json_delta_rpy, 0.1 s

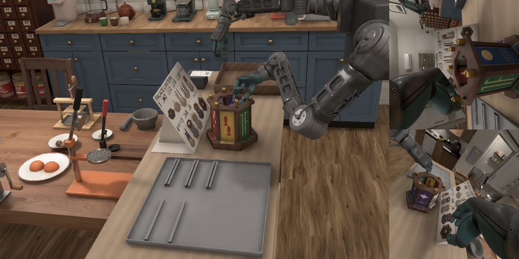R 574 -410 295, 0 0 -100, 50 87 0, 28, tips 15 26 124, 24 68 125, 6 69 125, -10 41 66. L 491 -35 227, 47 62 -63, -80 61 0, 6, tips 16 -32 124, 16 -61 126, 7 -44 65, -10 -42 58. Base. Camera 434 1578 988, 13 -87 -48, -99 -11 -7

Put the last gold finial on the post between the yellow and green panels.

{"right": {"grip": 0.28}, "left": {"grip": 0.00}}
